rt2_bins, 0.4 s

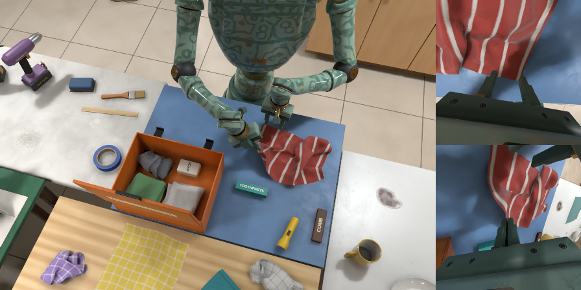R 473 0 106, 3 50 -87, -15 86 49, 2. L 352 68 81, 7 -3 -100, -36 -93 0, 48. Base. Camera 1149 -86 1368, -47 -4 -88, -5 100 -2

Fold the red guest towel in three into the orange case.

0 128 128 128 128 128 128 255 123 124 113 129 129 142 144 128 128 128
